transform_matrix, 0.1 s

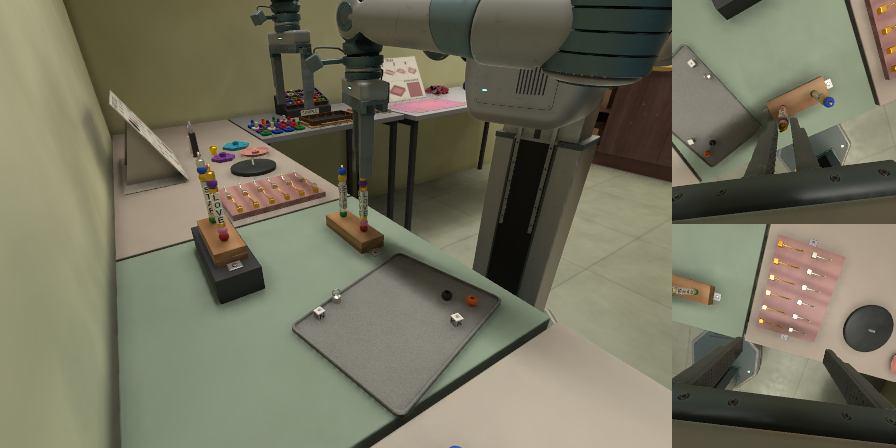R 459 -422 254, 0 0 -100, 0 -100 0, 128. L 531 -72 171, 0 0 -100, -43 -90 0, 21. Base. Camera 970 408 400, -53 -70 -47, -78 62 -4
right matrix: 1.000 -0.001 -0.001 0.459 -0.001 -1.000 0.002 -0.422 -0.001 -0.002 -1.000 0.254; gripper: 0.128
left matrix: 0.904 -0.426 0.000 0.531 -0.426 -0.904 -0.003 -0.072 0.001 0.003 -1.000 0.171; gripper: 0.021
base: 0.000 0.000 0.000

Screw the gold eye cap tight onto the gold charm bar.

right matrix: 1.000 -0.001 -0.001 0.459 -0.001 -1.000 0.003 -0.422 -0.001 -0.003 -1.000 0.254
left matrix: 0.990 0.140 0.000 0.531 0.140 -0.990 -0.002 -0.072 0.000 0.002 -1.000 0.175
